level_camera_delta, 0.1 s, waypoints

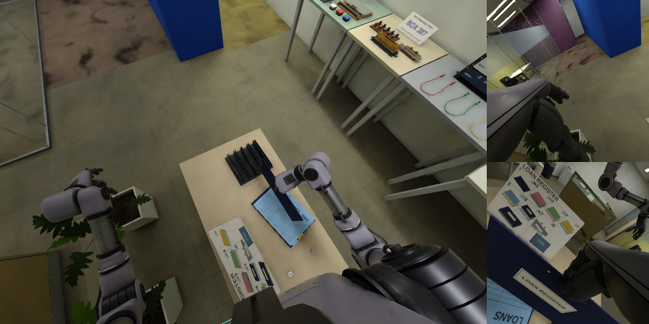R 173 749 162, -5 99 10, -86 1 -50, 0, tips 15 38 124, 21 50 125, 5 50 125, -12 43 56, -28 40 51. L -556 654 168, 1 99 15, 70 10 -71, 96, tips 15 12 123, 26 -105 124, 5 -106 125, -16 -106 122, -40 -102 103. Base. Camera 1820, 0 93 36, 100 0 0

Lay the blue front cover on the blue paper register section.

R525501458499500500500t506537479i498480490m500484490r500500500l500499500 L500500500500500500500t500500500i500500500m500500500 B500500500
